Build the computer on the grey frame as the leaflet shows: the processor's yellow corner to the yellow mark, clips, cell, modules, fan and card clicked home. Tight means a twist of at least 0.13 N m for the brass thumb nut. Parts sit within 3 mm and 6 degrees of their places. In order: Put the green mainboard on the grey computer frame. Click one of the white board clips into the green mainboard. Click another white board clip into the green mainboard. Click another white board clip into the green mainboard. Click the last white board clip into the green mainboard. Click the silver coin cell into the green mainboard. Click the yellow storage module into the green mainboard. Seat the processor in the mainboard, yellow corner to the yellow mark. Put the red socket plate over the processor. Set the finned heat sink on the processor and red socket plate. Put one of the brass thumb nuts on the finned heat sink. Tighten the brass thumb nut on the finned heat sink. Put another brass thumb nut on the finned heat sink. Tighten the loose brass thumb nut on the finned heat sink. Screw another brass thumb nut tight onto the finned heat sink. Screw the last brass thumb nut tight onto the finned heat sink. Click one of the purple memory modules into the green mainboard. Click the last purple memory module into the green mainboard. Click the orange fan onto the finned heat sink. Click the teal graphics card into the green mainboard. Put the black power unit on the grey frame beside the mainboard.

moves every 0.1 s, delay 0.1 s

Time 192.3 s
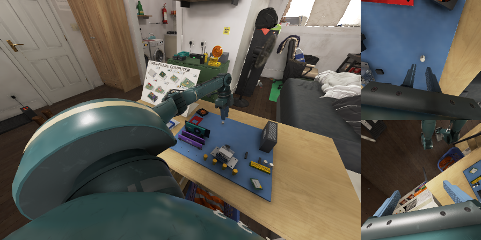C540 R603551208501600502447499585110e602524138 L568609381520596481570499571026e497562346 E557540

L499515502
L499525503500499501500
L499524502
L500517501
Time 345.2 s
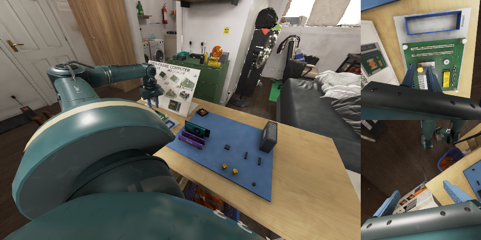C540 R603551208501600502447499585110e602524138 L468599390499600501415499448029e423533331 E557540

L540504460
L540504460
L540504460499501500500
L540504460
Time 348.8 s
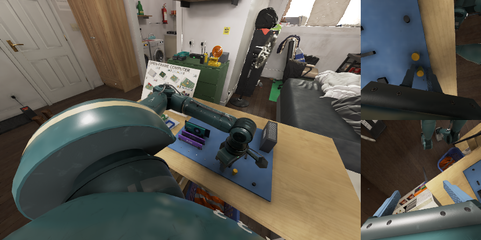C540 R603551208501600502447499585110e602524138 L550616308501600500414501449029e487557350 E557540

hold
hold
hold
hold
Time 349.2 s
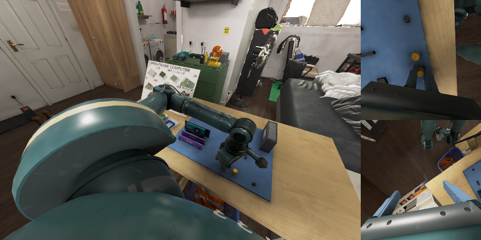C540 R603551208501600502447499585110e602524138 L550616308501600500414501449017e487557350 E557540

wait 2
L500497500
L500489500
L497482503
L485478513500496500500
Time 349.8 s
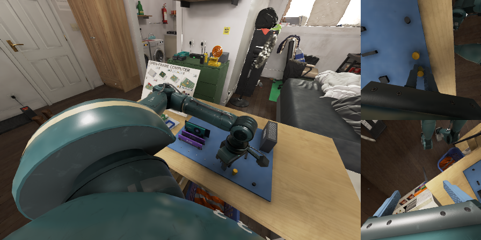C540 R603551208501600502447499585110e602524138 L549612309501600500414501449017e486555351 E557540

L471478525500491501500
L462483532500488501500
L459488535500487500500
L458490536500487500500
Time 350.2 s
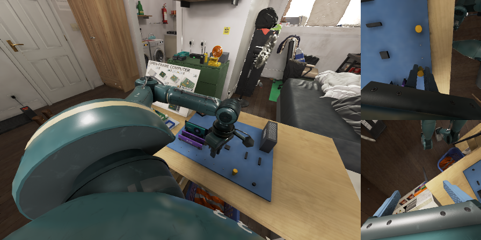C540 R603551208501600502447499585110e602524138 L537605320501600500422501438017e472550352 E557540

L458491536500487501500
L458492536500487501500
L458493536500487500500
L457494536500487500500
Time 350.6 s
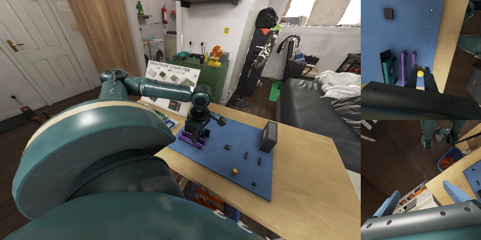C540 R603551208501600502447499585110e602524138 L516601338500600500438501422017e441540345 E557540

L458495537500487500500
L458495537500487500500
L458495537500487500500e470489476
L458495536500487500500e476493478
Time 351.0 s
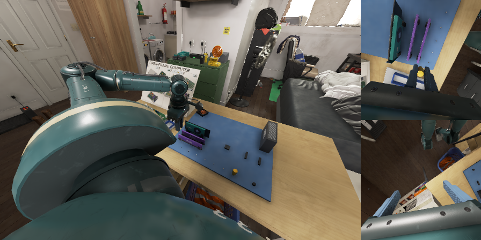C540 R603551208501600502447499585110e602524138 L500599352500600500452501412017e428534336 E557540

L458495536500487501500e482494482
L458495537501487501500e485494484
L458495537501487500500e489494487
L457495537500487500500e492496490
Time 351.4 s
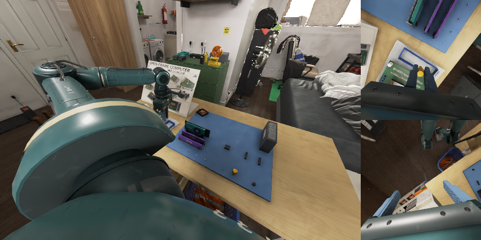C540 R603551208501600502447499585110e602524138 L479597370500600501472501404017e418531327 E557540

L457495537500487500500e495499494
L458495537501487501500
L460498535501488501500
L472512524500492501500
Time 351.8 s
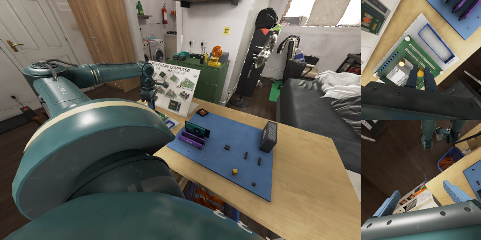C540 R603551208501600502447499585110e602524138 L461595386500600501491500400017e417530325 E557540

L485525514500495500500
L495524506501498500500
L499516502
L500508499
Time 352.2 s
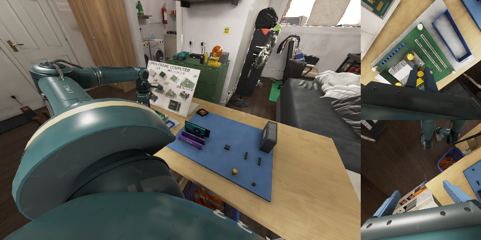C540 R603551208501600502447499585110e602524138 L457604390499600501495501400017e419531327 E557540

hold
hold
L501500500
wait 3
L500505500500500501500
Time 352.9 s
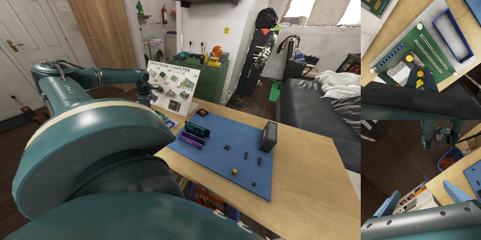C540 R603551208501600502447499585110e602524138 L457605389499600501495501400017e418531327 E557540

L500509500500500502500
L500510500
L500508500500501501500
L501505500500508500500
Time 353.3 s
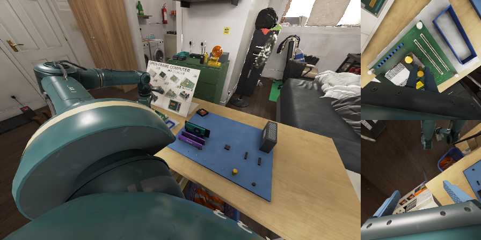C540 R603551208501600502447499585110e602524138 L457608389498600501495501400017e419531328 E557540

L501502500500515500500
L501501499500519500500
L501501499500520500500
L501501499499520500500
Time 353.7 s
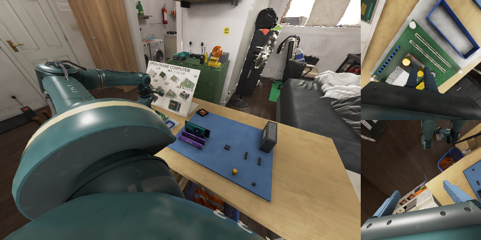C540 R603551208501600502447499585110e602524138 L457609389497600501477500403017e420531328 E557540

L501501499499520500500e499503499
L501501499499520500500
L500501499499520500500
L500501499499520500500
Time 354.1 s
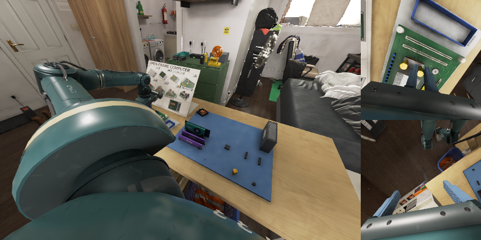C540 R603551208501600502447499585110e602524138 L457608389497600501450500413017e419531328 E557540

L500501499499520500500
L500501499499520500500
L500501499499520500500
L500501499499520500500
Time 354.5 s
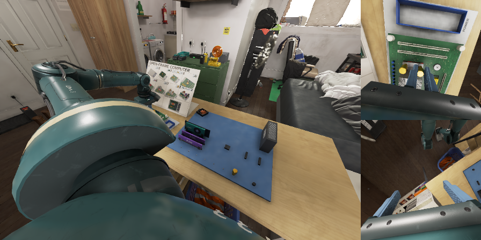C540 R603551208501600502447499585110e602524138 L456608388497600502427499432017e419531327 E557540

L500501499499520500500
L500501499498519500500
L500501499498519500500
L500501500499520501500
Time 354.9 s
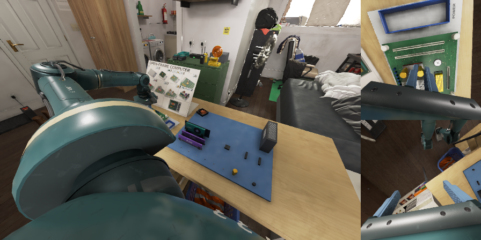C540 R603551208501600502447499585110e602524138 L456608388498600501409499459017e418531327 E557540

L500501500499520501500e501504502
L500501500499520501500
L500501500499518500500
L500501500499511500500
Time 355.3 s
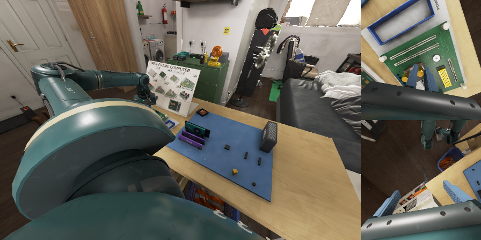C540 R603551208501600502447499585110e602524138 L456608388498600501401498485017e418532327 E557540

hold
hold
L500501500499500501510
L500500500499500501504
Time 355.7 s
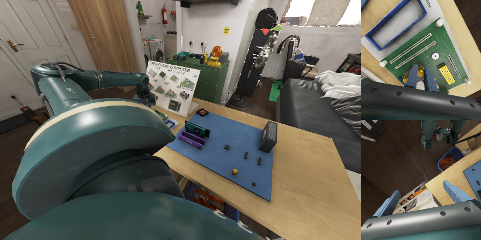C540 R603551208501600502447499585110e602524138 L456608388498600501400498495017e418532327 E557540

hold
L499500500500496500500
L499500500501477500500
L500500500501456500500
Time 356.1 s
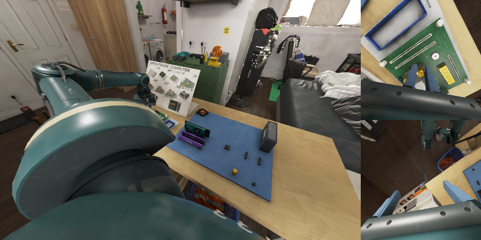C540 R603551208501600502447499585110e602524138 L456608388497600501400497493021e418532327 E557540

L500500500501446500500
L500500501501449500500e499502499
L506502503500468500500
L510503506500488500500
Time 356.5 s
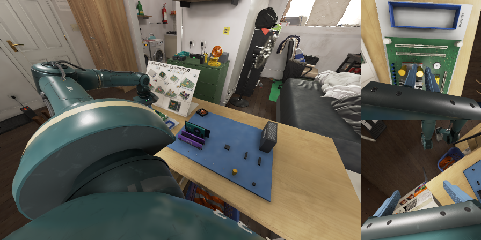C540 R603551208501600502447499585110e602524138 L456609388497600501433499426021e419532328 E557540

L504503509
L495502512
L490502506
L490501495
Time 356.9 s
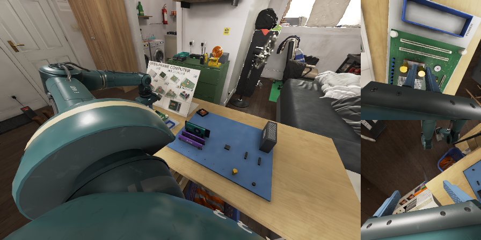C540 R603551208501600502447499585110e602524138 L456609391496600500437497422022e420533330 E557540

L498501487
L508500486
L512500495
L510500506
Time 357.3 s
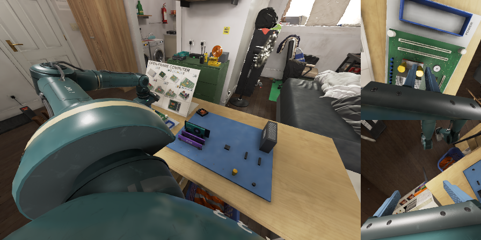C540 R603551208501600501447499585110e602524138 L456610387498600502436500423022e418531326 E557540

L502500514
L493500514
L489499506
L490499495
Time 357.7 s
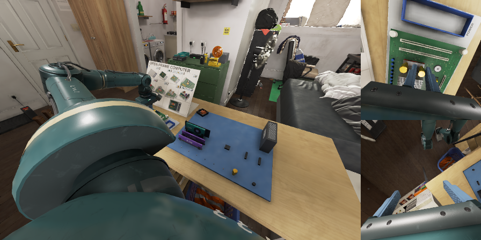C540 R603551208501600502447499585110e602524138 L455610391497600500437498423022e420532329 E557540

L499500487
L508501486
L511501495
L510500506
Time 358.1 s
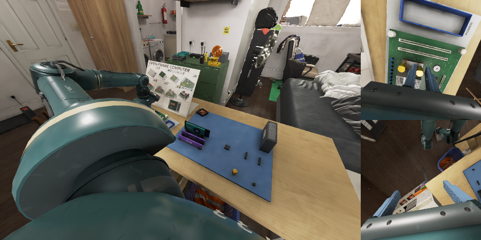C540 R603551208501600501447499585110e602524138 L456609387498600502436500423021e419531327 E557540

L502500514
L493499514
L490499506
L491499495
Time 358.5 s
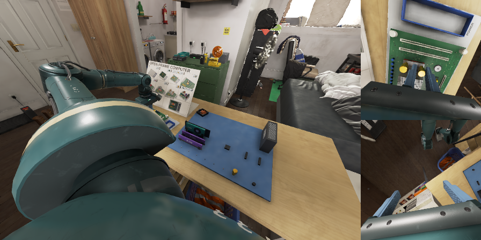C540 R603551208501600502447499585110e602524138 L455610391497600500436498423022e420531329 E557540

L498500487e491499490
L507500486
L512500495
L510500506
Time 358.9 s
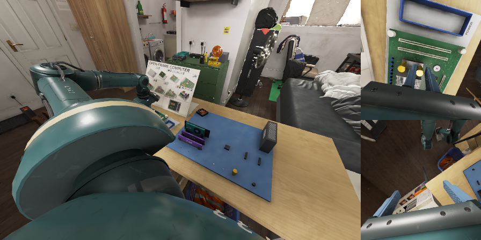C540 R603551208501600501447499585110e602524138 L456610387498600502436500423021e418531327 E557540

L502500514
L493500514
L490500506
L491500495
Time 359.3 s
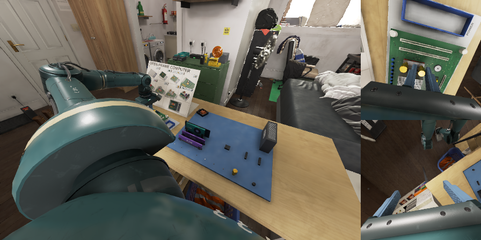C540 R603551208501600502447499585110e602524138 L455610391497600500436498423022e420532329 E557540

L498500487
L507500486
L511500495
L510500506
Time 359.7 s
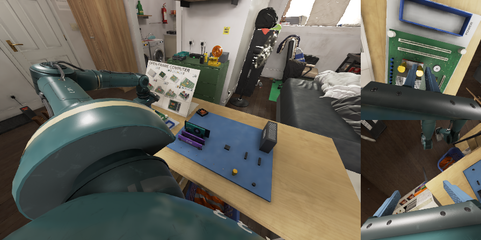C540 R603551208501600501447499585110e602524138 L456610387498600502436500423022e418531326 E557540

L502500514
L493500514
L490500506
L491499495
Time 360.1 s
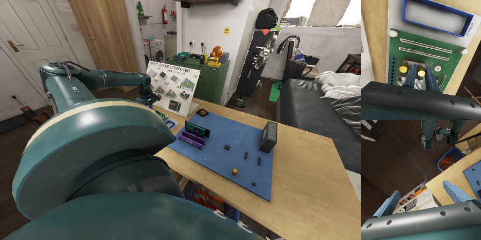C540 R603551208501600502447499585110e602524138 L456610390497600500436497423022e421532330 E557540

L498500487
L508500487
L512500495
L510500506
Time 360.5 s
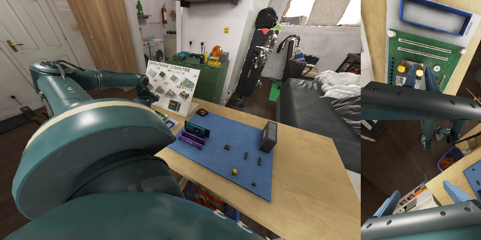C540 R603551208501600501447499585110e602524138 L456610387498600502436500423021e419531327 E557540

L502500514
L493500514
L489500506e496503496
L491500495
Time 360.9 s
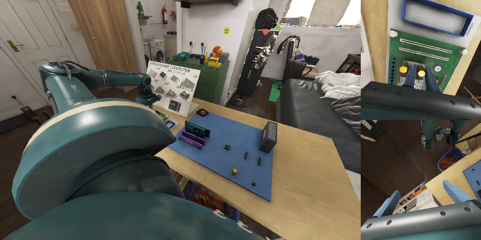C540 R603551208501600502447499585110e602524138 L456610390497600500436498423022e421532330 E557540

L499500487
L507500486
L511500495
L510500506
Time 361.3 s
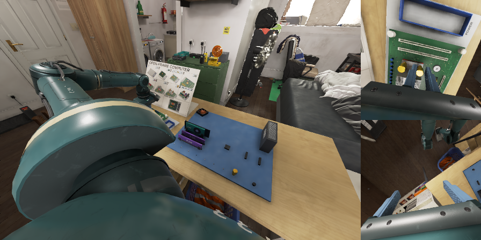C540 R603551208501600501447499585110e602524138 L456609387498600502436500423021e418531327 E557540

L502499514
L493499514
L490499506
L491499495
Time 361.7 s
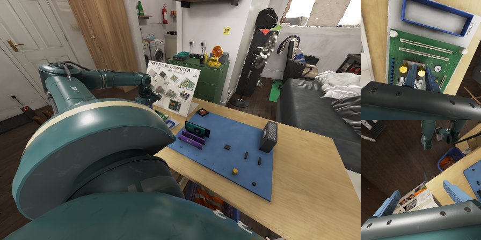C540 R603551208501600502447499585110e602524138 L456609390497600499436497423022e421532329 E557540

L498500487
L508500487
L512500495
L511500506
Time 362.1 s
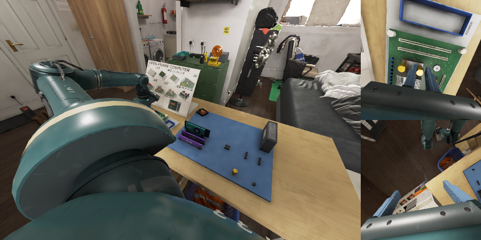C540 R603551208501600501447499585110e602524138 L456609388498600502436500423022e418530326 E557540

L502500514
L493500514
L489500506
L490500495
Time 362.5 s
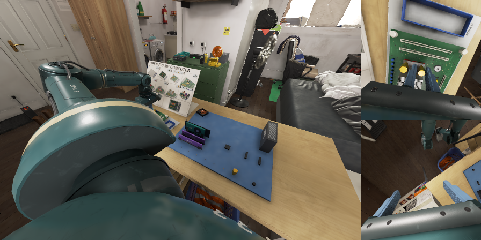C540 R603551208501600502447499585110e602524138 L455609391497600500436498423022e420531329 E557540

L498500487
L508500486
L512500495
L511500506
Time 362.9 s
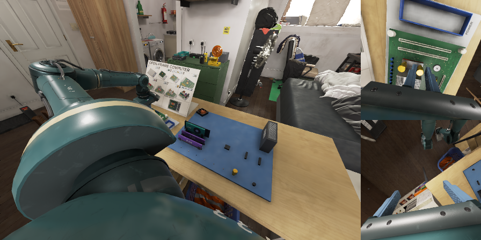C540 R603551208501600501447499585110e602524138 L456609388498600502436500423022e418530326 E557540

L502500514
L493500514
L488500507e496501496
L489500496e490499489
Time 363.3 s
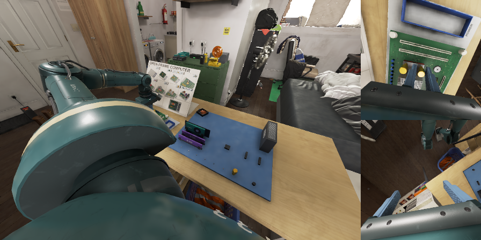C540 R603551208501600502447499585110e602524138 L455609390497600500436498423022e420531329 E557540

L498500488
L506500485
L506500487
L502500490
